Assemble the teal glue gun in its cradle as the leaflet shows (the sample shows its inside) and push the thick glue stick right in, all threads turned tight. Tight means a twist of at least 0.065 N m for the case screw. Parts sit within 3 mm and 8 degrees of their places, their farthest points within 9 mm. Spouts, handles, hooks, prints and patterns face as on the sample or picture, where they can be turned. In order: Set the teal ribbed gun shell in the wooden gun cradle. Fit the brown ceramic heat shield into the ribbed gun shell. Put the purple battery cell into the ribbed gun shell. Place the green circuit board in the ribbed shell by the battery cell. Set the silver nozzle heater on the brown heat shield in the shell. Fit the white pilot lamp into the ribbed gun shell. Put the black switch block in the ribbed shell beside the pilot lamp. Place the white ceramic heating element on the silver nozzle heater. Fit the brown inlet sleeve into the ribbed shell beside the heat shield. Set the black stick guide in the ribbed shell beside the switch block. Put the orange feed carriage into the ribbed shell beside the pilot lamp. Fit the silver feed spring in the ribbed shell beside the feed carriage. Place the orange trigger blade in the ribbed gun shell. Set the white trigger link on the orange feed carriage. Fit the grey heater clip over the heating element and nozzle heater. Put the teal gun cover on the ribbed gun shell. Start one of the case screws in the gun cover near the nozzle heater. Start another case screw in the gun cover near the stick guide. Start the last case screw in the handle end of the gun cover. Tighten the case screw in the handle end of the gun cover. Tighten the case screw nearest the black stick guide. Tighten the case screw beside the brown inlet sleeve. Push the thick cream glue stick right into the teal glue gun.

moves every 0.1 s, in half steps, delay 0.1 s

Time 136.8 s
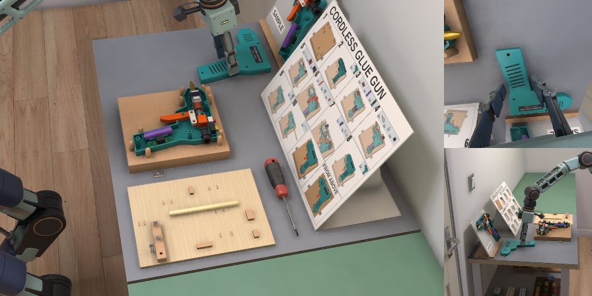C547 R508757559519598508460500592058e435650502

R502512500
R502506500500500500484
hold
hold
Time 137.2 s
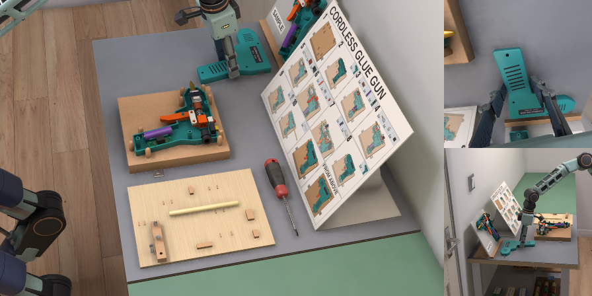C547 R509758559519598508460500592050e436651503

hold
hold
hold
R500498500500500498490
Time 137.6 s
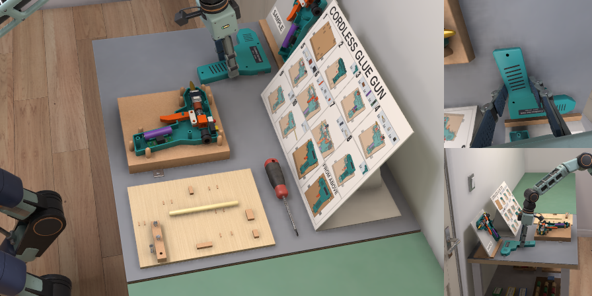C547 R509758559519598508460500592049e436651503

hold
R500500500500500500500
hold
hold
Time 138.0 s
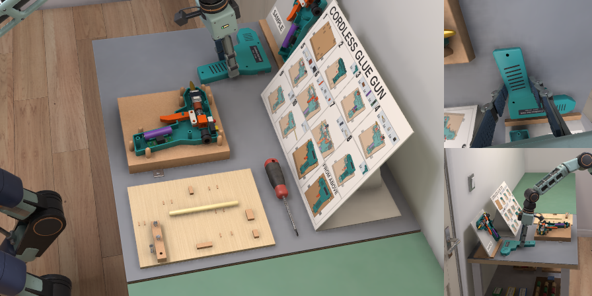C547 R509758559519598508460501592049e436650503

hold
hold
R500488500
R500476500
R500466500
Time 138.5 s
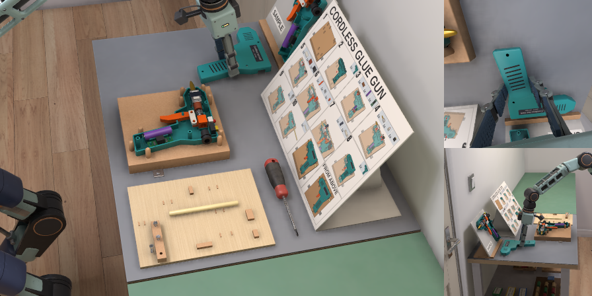C547 R509756559519598508460501592049e435649502

R500462500
R500458500
R500456500
R500452500
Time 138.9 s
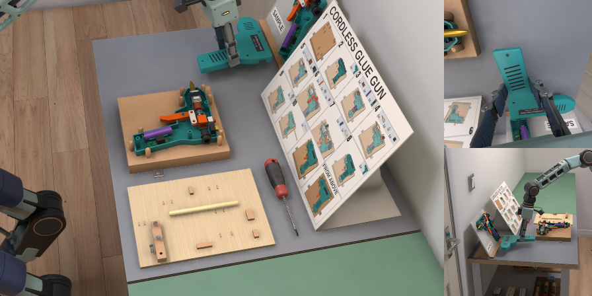C547 R509747559519598508460500592049e432646501

R497454495
R486468472
R472484444
R459490420
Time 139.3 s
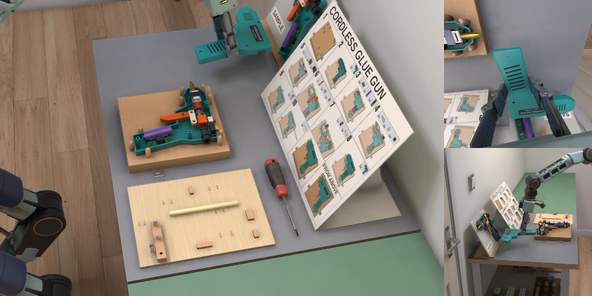C547 R506740553520598508460501592049e428639497

R453488406e453450437
R449490397500502502500
R449494393
R449498395500502502500
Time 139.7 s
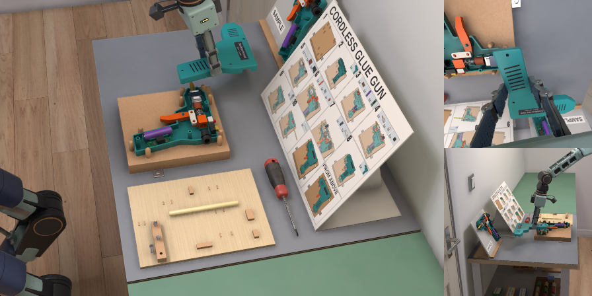C547 R495738531520598508461500592049e415628484

R449502397
R447506395
R449510395500502502500
R453512406
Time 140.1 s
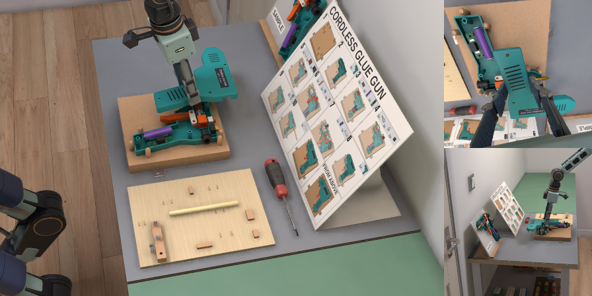C547 R483739508520598508462500593049e402621475

R458512418
R470510437
R481508458
R490506481
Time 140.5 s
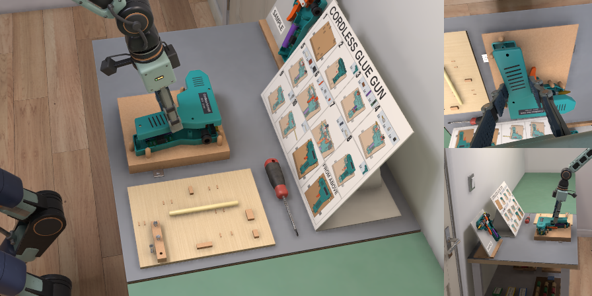C547 R476741494519598508462500593049e395619472

hold
R500500500
hold
R500502500
R500510500
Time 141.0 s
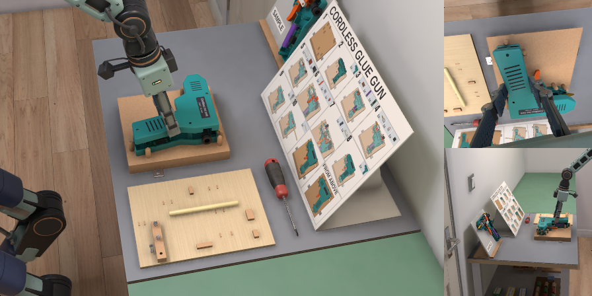C547 R476741493519598508462500593049e395619472

R500518500
R500520500
R500516500
R500514500
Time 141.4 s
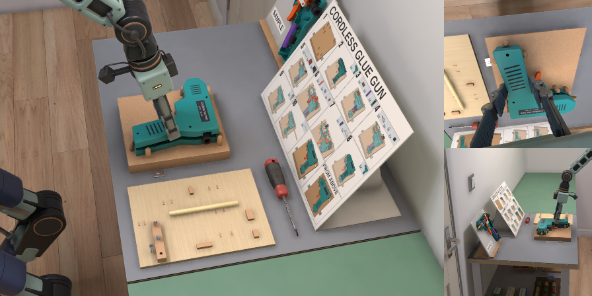C547 R476745493519598508462500593049e398620472

R500512500
R500508498
hold
R500502500
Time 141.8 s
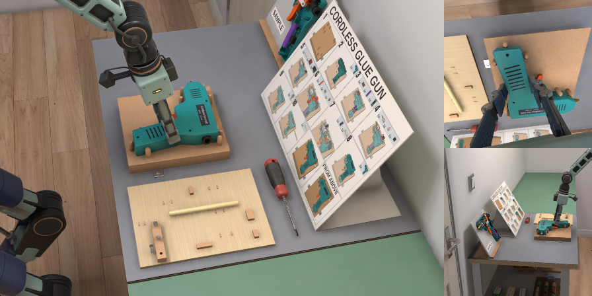C547 R476747493519598508462500593049e399620471

hold
hold
R500502500500500500510
R500502500500500500504
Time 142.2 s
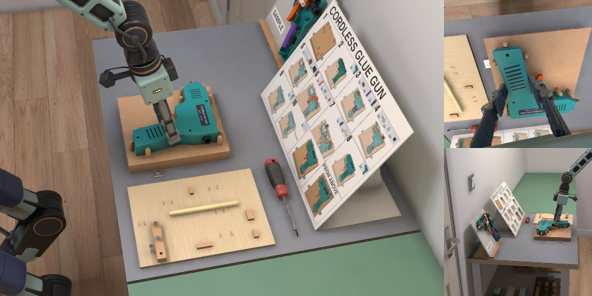C547 R476747493519598507462500593050e399620472

hold
hold
R500498500
R500490500
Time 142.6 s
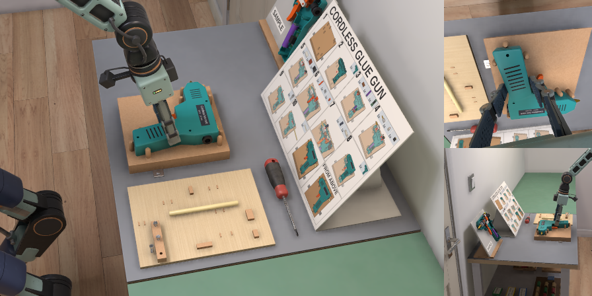C547 R476747493519598507462500593053e399620471

R500480500
R500470500
R501466496500498500500
R499476471498480501500e486498480
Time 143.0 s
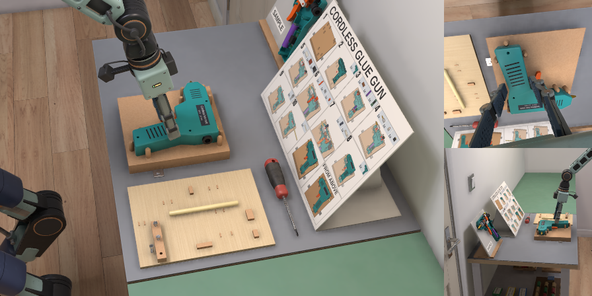C547 R476741493519598507462500592053e395618472

R496486439497460505464
R495488410494444509500
R494488396492432508500
R494492388490426508500
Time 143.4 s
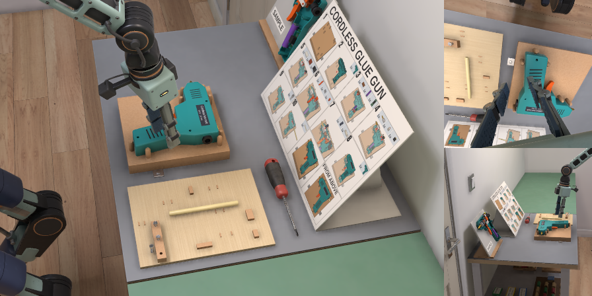C547 R475738475511599509429501570032e394620462

R493500385490424508500
R493508385488422507500
R495514386486422505500
R495526400487432503500
